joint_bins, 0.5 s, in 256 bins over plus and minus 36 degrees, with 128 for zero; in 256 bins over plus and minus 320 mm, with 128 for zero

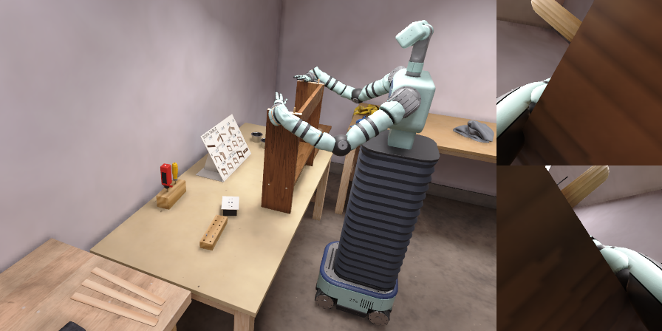R joints 38 36 0 74 134 -86 -38, 541 -219 1232, 27 67 -69, 23 65 72, 23, tips 46 87 62, 22 118 84, 4 129 86. L joints 39 33 4 72 132 -91 -37, 545 217 1230, 26 -67 -69, -22 65 -72, 25, tips 47 -87 63, 23 -120 81, 3 -129 86. Torso joints 429. Base. Camera 146 1764 1787, 29 -83 -47, -94 -35 4

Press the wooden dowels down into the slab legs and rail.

125 129 129 133 128 129 129 77 128 128 128 128 128 128 128 128 128 125 128 129 133 127 129 130 77 127 128 128 128 128 128 128 128 128 128 128 128 128
